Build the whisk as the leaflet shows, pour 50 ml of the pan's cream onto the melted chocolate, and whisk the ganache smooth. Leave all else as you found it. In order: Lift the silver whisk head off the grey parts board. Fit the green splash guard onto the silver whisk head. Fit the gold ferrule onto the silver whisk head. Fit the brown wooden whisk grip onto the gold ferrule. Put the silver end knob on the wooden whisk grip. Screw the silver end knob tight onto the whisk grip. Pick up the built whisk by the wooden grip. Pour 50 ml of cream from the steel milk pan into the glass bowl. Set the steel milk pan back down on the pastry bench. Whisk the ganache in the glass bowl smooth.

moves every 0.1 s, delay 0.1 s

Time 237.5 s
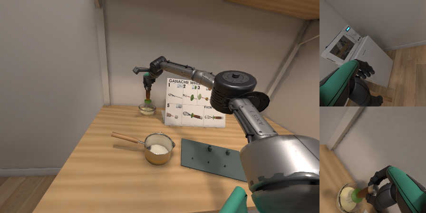C527 R490561426503597524457480588017t515529624i524561625m507562625r490543556l478542550e549524326 L361569196484599503577514438060t515491625i521416625m504415625r488415622l473413609e427589142 E462518

R486500481e510491497 Le500500500
R506499476e531488494
R528498483
R531499507
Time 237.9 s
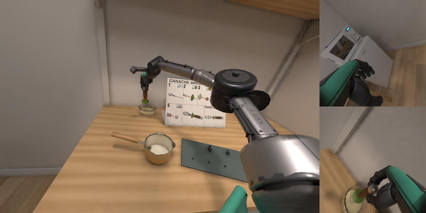C527 R490561419502597524457479588017t514530624i524561625m507562625r490543556l478542550e560521325 L361570196485599503577514438060t515491625i521416625m504415625r488415622l473413609e428589142 E462518

R519500528
R492501530
R471501518
R469501493t504521493i497489496m499490496
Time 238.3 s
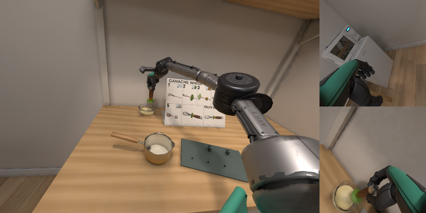C527 R493561428501597523457480588016t514530624i524561625m507563625r490543556l478542550e547525326 L361569196484599503577514438060t515491625i521416625m504415625r488415622l473413609e427589142 E462518

R482500472e517486496 Le500500500
R509498470
R530498481
R531500507
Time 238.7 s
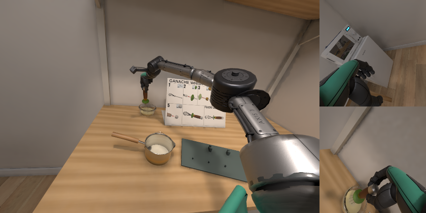C527 R490561419502597524457479588017t514530624i523561625m506562625r490543556l478542550e560521325 L361570196485599503577514438060t515491625i521416625m504415625r488415622l473413609e427589143 E462518

R518500528
R492501530
R471501518
R469501493
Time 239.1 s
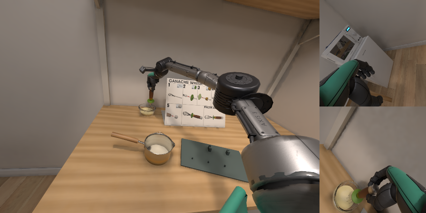C527 R493561428501597523457480588017t514530624i523561625m506562625r490543556l478542550e547525326 L361569196484599503577514438060t515491625i521416625m504415625r488415622l473413609e427589142 E462518

R482499472e516485496 Le500500500
R509497470e539484494
R530498481e542496496
R531500506e522509500
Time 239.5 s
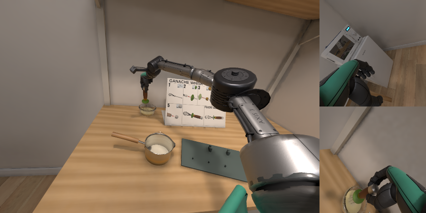C527 R490561419502597524457479588017t515530624i523561625m506562625r490543556l478542550e560520325 L361569196485599503577514438060t515491625i521416625m504415625r488415622l473413609e427589143 E462518

R518501528e489512505
R492501530e460508506
R471501518
R469501493
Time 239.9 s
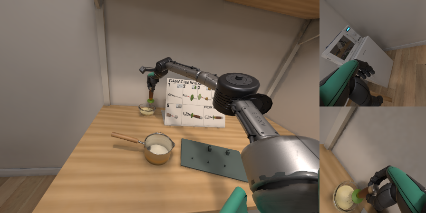C527 R493560428501597523457480588017t515530624i523561625m506562625r490543556l478542550e547525326 L361569196484599503577514438060t515491625i521416625m504415625r488415622l473413609e427589142 E462518

R482499473
R510497470
R530498481
R531500506
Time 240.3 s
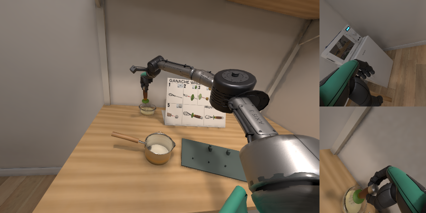C527 R490560419502597524457479588017t515530624i523561625m506562625r490543556l478542550e560521325 L361569196485599503577514438060t515491625i521416625m504415625r488415622l473413609e427588143 E462518

R518501528
R492501530
R471501518
R469500493e480495499
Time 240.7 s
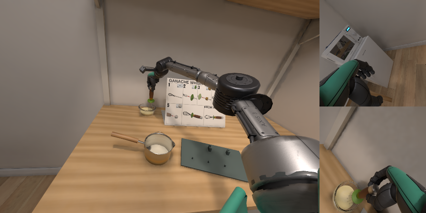C527 R493560428501597523457480588017t515530624i523561625m506562625r490543556l478542550e547525326 L361569196484599503577514438060t515491625i521416625m504415625r488415622l473413609e427588142 E462518

R482499472
R509498470
R530499481
R531500507
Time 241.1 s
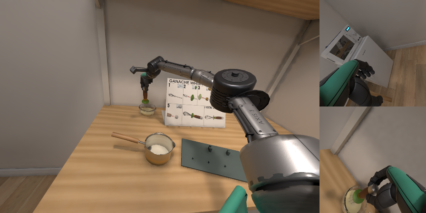C527 R490561419502597524457479588017t515529624i523561625m506562625r490543556l478542550e560521325 L361570196485599504577514438060t515491625i521416625m504415625r488415622l473413609e427589143 E462518

R518501528
R492501530
R471501518
R469501493
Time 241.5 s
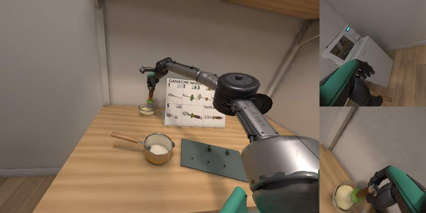C527 R493561428501597523457480588017t515530624i523561625m506562625r490543556l478542550e547525326 L361570196484599503577514438060t515491625i521416625m504415625r488415622l473413609e427589142 E462518

R482500473e516486496 Le500501500
R510498471e539484494
R530498481
R531499506
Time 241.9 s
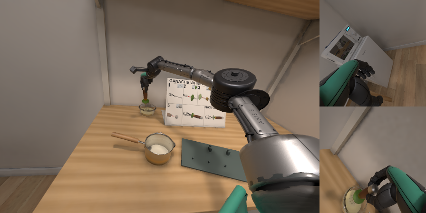C527 R490561420502597524457479588017t515529624i523561625m506562625r490543556l478542550e560521325 L361570196485599504577514438060t515491625i521416625m504415625r488415622l473413609e428589143 E462518

R518501528
R491501530
R471501518
R470501493
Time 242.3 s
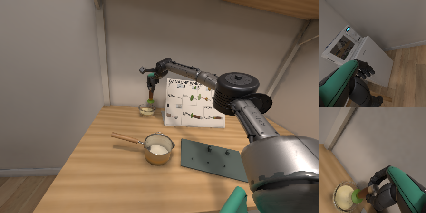C527 R492561428501597523457480588017t515530624i523561625m506562625r490543556l478542550e547525326 L361570196484599503577514438060t515491625i521416625m504415625r488415622l473413609e427589142 E462518

R482499472e517486496 Le499500500
R509497470e540484493
R530499481e543496495
R530500507e521508499
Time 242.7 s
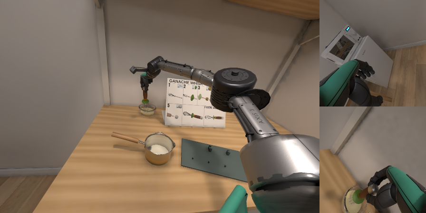C527 R490561419502597524457479588017t515529624i523561625m506562625r490543556l478542550e560520324 L361569196485599503577514438060t515491625i521416625m504415625r488415622l473413609e427589143 E462518

R518500528
R493501530
R471501518
R469501493
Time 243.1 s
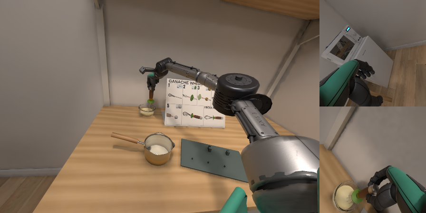C527 R492561428501597523457480588017t515530624i523561625m506562625r490543556l478542550e547525326 L361570196484599503577514438060t515491625i521416625m504415625r488415622l473413609e427589142 E462518

R482499473
R509497470
R530499481e543492493
R531500506
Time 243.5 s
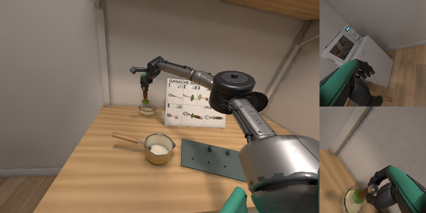C527 R490561420502597524457479588017t515529624i523561625m506562625r490543556l478542550e560521325 L361570196485599503577514438060t515491625i521416625m504415625r488415622l473413609e428589143 E462518

R518501527
R491501530
R471501519
R469502494
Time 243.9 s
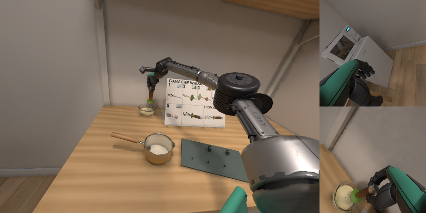C527 R492561428501597523457480588017t515530624i523561625m506562625r490543556l478542550e547525326 L361569196484599503577514438060t515491625i521416625m504415625r488415622l473413609e427589142 E462518

R482500473
R510498470e542487494
R529498480e543491493
R526500504
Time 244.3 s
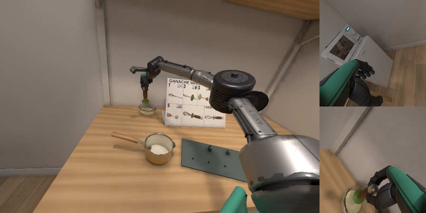C527 R490561420502597524457479588017t515529624i523561625m506562625r490543556l478542550e560521325 L361570196485599503577514438060t515491625i521416625m504415625r488415622l473413609e427589143 E462518

R511501523
R495501517
R487501502
R491501497
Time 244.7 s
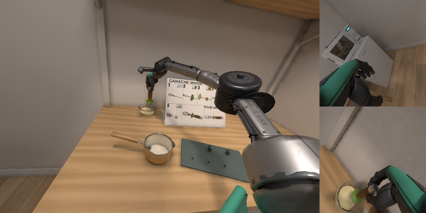C527 R493560424501597523457479588017t515530624i523561625m506562625r490543556l478542550e555522325 L361570196485599503577514438060t515491625i521416625m504415625r488415622l473413609e428588142 E462518

hold
R501500500
hold
hold
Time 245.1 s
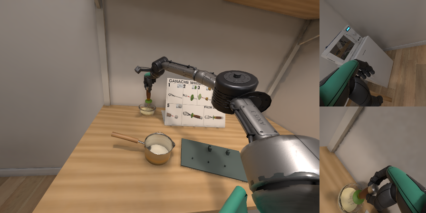C527 R491561424501597524457479588017t515530624i523561625m506562625r490543556l478542550e554522325 L361569196484599503577514438060t515491625i521416625m504415625r488415622l473413609e427589142 E462518

hold
hold
R504498500500499504500
R505497501501499507500
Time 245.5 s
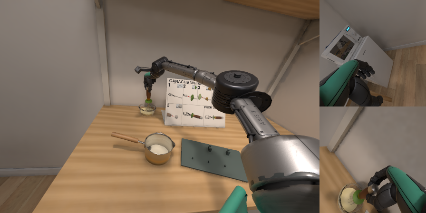C527 R491561424501597524457479588017t515530624i523561625m506562625r490543556l478542550e556522325 L361569196485599503577514438060t515491625i521416625m504415625r488415622l473413609e427589142 E462518

R498498507501499505500
R488499511
R481500496
R484499478e510490496
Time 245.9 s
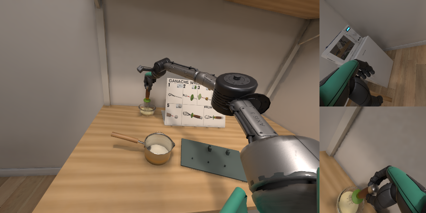C527 R489560426495597524457476587017t515530624i523561625m506562625r490543556l478542550e553524326 L361569196484599503577514438060t515491625i521416625m504415625r488415622l473413609e427589142 E462518

R508497474e532489493
R529498483e538496493
R530500506e517503498
R517501526
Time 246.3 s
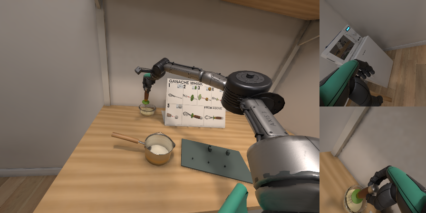C527 R493560419495597525457475587017t515530624i523561625m506562625r490543556l478542550e563522324 L361570196484599504577514438060t515491625i521416625m504415625r488415622l473413609e427589143 E462518

R492501529
R472499518
R470498493
R483498472
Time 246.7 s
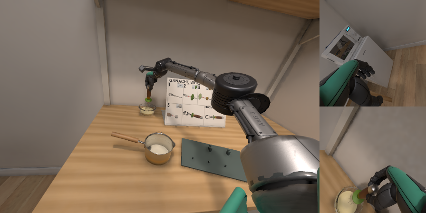C527 R489560427495597524457476587017t515529624i523561625m506562625r490543556l478542550e552523325 L362569196485599503577514438060t515491625i521416625m504415625r488415622l473413609e428588142 E462518

R509498471e536487492
R529499483
R530500506
R517501526
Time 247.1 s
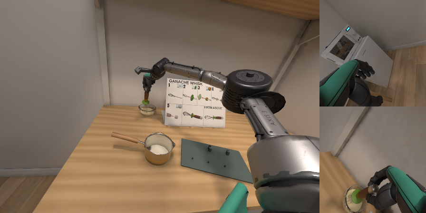C527 R493560419495597525457475587017t515530624i523561625m506562625r490543556l478542550e564522324 L361570196484599504577514438060t515491625i521416625m504415625r488415622l473413609e427589143 E462518

R492500529
R472499518
R470499493
R482499472
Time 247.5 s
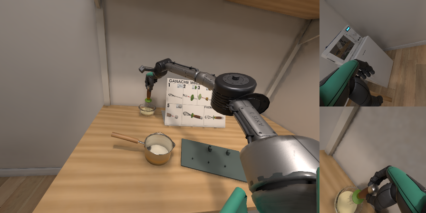C527 R489561427495597524457476587017t515530624i523561625m506562625r490543556l478542550e552524326 L361570196485599503577514438060t515491625i521416625m504415625r488415622l473413609e428589142 E462518

R509498471
R529498482
R529499506
R517500527
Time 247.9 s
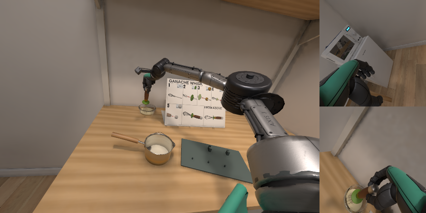C527 R493560419495597525457475587017t515530624i523561625m506562625r490543556l478542550e564522324 L361570196484599503577514438060t515491625i521416625m504415625r488415622l473413609e427589143 E462518

R492501529
R472500517
R470498493
R483498473
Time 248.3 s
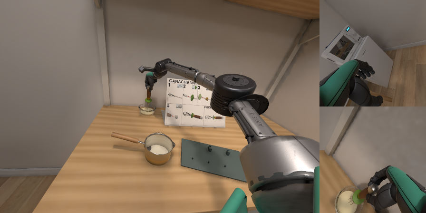C527 R489561427495597524457476587017t515529624i523561625m506562625r490543556l478542550e552524326 L361570196485599503577514438060t515491625i521416625m504415625r488415622l473413609e428589142 E462518

R509498471e534488494
R528498482
R529500506
R517500526
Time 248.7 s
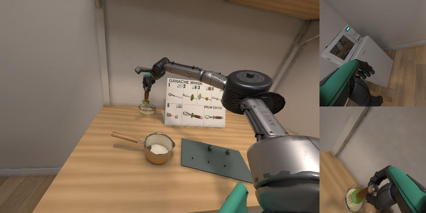C527 R493560418495597525457475587017t515530624i523561625m506562625r490543556l478542550e564522324 L361569196485599503577514438060t515491625i521416625m504415625r488415622l473413609e427588142 E462518

R493500529
R472499518
R470499493
R483499472e513486496
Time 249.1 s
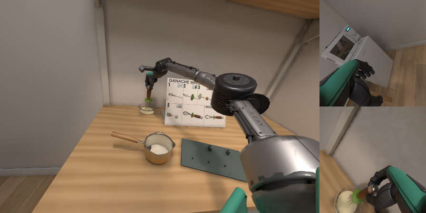C527 R489560427495597524457476587017t515530624i523561625m506562625r490543556l478542550e552524326 L362569196485599503577514438060t515491625i521416625m504415625r488415622l473413609e427588142 E462518

R509498471
R528498482
R529500506
R517500527
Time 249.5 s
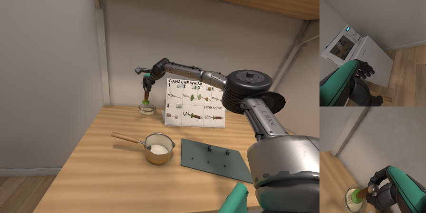C527 R493560419495597525457475587017t515530624i523561625m506562625r490543556l478542550e564522324 L361569196484599504577514438060t515491625i521416625m504415625r488415622l473413609e427589143 E462518

R492500529
R472500517
R470499493
R483498473e512487496
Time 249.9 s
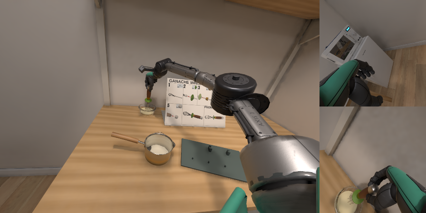C527 R489561427495597524457476587017t515530624i523561625m506562625r490543556l478542550e552524326 L361570196485599503577514438060t515491625i521416625m504415625r488415622l473413609e428589142 E462518

R509498471e535489494
R529499482e541500494
R529499506e519509500
R517500526e489509505
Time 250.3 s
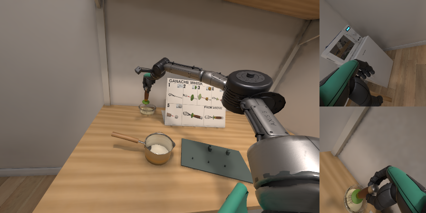C527 R493560419495597525457475587017t515530624i523561625m506562625r490543556l478542550e564523324 L361569196484599504577514438060t515491625i521416625m504415625r488415622l473413609e427589143 E462518

R492501529
R472499518
R470499493
R483498473
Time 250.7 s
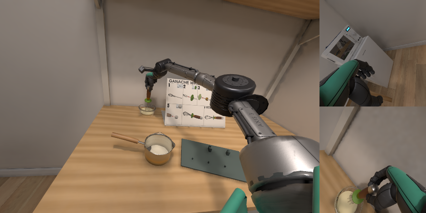C527 R489561427495597524457476587017t515529624i523561625m506562625r490543556l478542550e552524326 L361570196485599503577514438060t515491625i521416625m504415625r488415622l473413609e428589142 E462518

R509497471
R529498482e539495493
R529500506e517500497
R517500526e489506504
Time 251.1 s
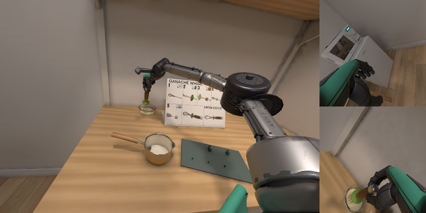C527 R493560419495597525457475587016t515530624i523561625m506562625r490543556l478542550e564522324 L361569196484599503577514438060t515491625i521416625m504415625r488415622l473413609e427589143 E462518

R493501529e466506507
R472499517
R470498493
R483498473
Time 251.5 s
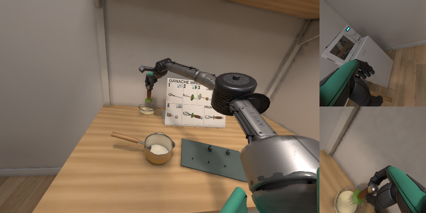C527 R489560427495597524457476587017t515530624i523561625m506562625r490543556l478542550e552523326 L361569196485599503577514438060t515491625i521416625m504415625r488415622l473413609e428588142 E462518

R509498471
R528499482
R529500506
R517500527
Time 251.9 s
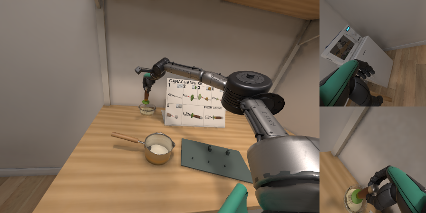C527 R493560418495597525457475587016t515530624i523561625m506562625r490543556l478542550e564522324 L361569196484599503577514438060t515491625i521416625m504415625r488415622l473413609e427589143 E462518

R492500529
R472500517e456501505
R470499493
R483498473
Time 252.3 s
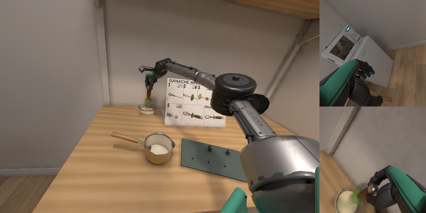C527 R489560427495597524457476587017t515529624i523561625m506562625r490543556l478542550e551523325 L361569196485599503577514438060t515491625i521416625m504415625r488415622l473413609e428588142 E462518

R509498471
R528498482
R525499504e517508500
R511500522
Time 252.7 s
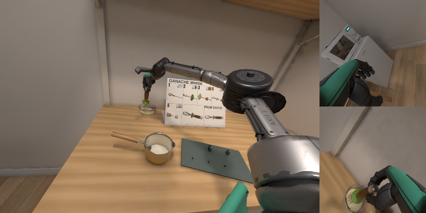C527 R493560418495597525457475587016t515530624i523561625m506562625r490543556l478542550e563522324 L361569196484599503577514438060t515491625i521416625m504415625r488415622l473413609e427589143 E462518

R496502516
R487499502
R491498496
hold
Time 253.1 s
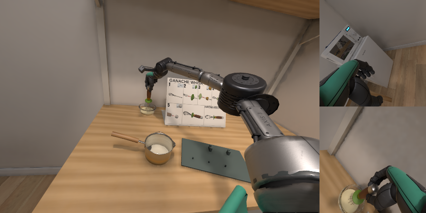C527 R491560423495597524457476587017t515530624i523561625m506562625r490543556l478542550e559523325 L362569196485599503577514438060t515491625i521416625m504415625r488415622l473413609e427588142 E462518

hold
hold
hold
R499499499
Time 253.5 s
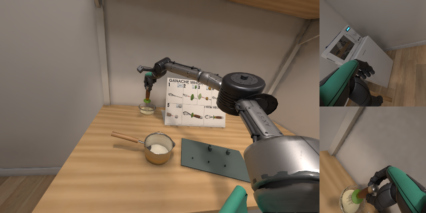C527 R491560423495597524457476587017t515530624i523561625m506562625r490543556l478542550e558523325 L361569196485599503577514438060t515491625i521416625m504415625r488415622l473413609e427588142 E462518

hold
hold
hold
hold
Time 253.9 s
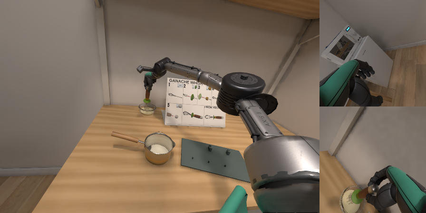C527 R491560423495597524457476587017t515530624i523561625m506562625r490543556l478542550e558523325 L361569196485599503577514438060t515491625i521416625m504415625r488415622l473413609e427588142 E462518

R503499501501501498500
R505498503503501496500
R497498510
R487500512501500499500
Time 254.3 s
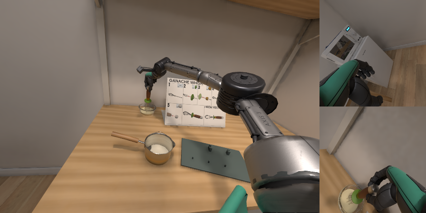C527 R492560424499596527457475587017t515530624i523561625m506562625r490543556l478542550e556523325 L361569196485599503577514438060t515491625i521416625m504415625r488415622l473413609e427588142 E462518

R482501496
R486500478
R508497475e529489494
R528497483
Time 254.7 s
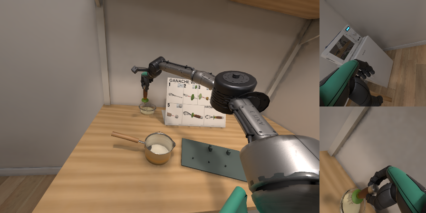C527 R486560420499596527457475587017t515530624i523561625m506562625r490543556l478542550e559521324 L362569196485599503577514438060t515491625i521416625m504415625r488415622l473413609e428588142 E462518

R530499505
R518501526
R492501530
R472500518i498487495
